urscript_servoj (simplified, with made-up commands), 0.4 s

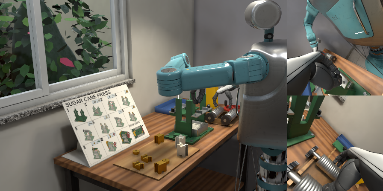R joints 86 78 -112 140 25 -59 79, 373 -276 93, -1 0 -100, 100 8 -1, 66, tips 15 6 124, 21 87 125, 4 88 125. L joints 88 51 -80 125 106 -64 -38, 345 102 219, 5 -1 -100, 29 96 1, 9, tips 15 -35 124, 21 -59 126, 4 -60 125. Torso joints 317. Base. Camera -343 1433 647, 58 -77 -26, -80 -60 -2
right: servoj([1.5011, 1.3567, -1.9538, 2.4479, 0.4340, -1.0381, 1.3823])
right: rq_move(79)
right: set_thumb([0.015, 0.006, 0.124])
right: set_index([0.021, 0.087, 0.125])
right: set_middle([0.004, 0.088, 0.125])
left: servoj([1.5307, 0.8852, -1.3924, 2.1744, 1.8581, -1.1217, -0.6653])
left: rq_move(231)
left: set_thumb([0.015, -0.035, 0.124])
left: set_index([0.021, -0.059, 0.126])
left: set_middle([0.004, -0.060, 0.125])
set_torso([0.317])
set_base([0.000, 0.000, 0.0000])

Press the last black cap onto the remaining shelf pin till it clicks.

right: set_index([0.021, 0.088, 0.125])
left: servoj([1.4824, 0.8503, -1.4684, 2.2132, 1.5439, -0.9694, -0.2822])
left: rq_move(255)
left: set_thumb([0.017, -0.050, 0.119])
left: set_index([0.020, -0.046, 0.122])
left: set_middle([0.004, -0.056, 0.123])
